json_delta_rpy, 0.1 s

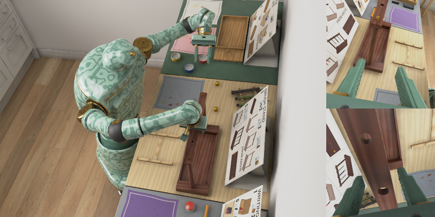R 600 -115 292, -6 25 -97, -97 -25 -1, 52. L 476 228 343, 25 -78 -57, -95 -30 0, 48. Base. Camera 1033 -888 1627, -37 49 -79, 87 47 -12

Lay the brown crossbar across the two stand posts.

{"right": {"position": {"x": -0.8, "y": -1.3, "z": 9.7}, "rotation": {"roll": 0.0, "pitch": -0.3, "yaw": 0.6}, "grip": 0.53}, "left": {"position": {"x": -0.3, "y": 12.9, "z": -17.3}, "rotation": {"roll": 3.0, "pitch": 1.2, "yaw": 0.7}}}
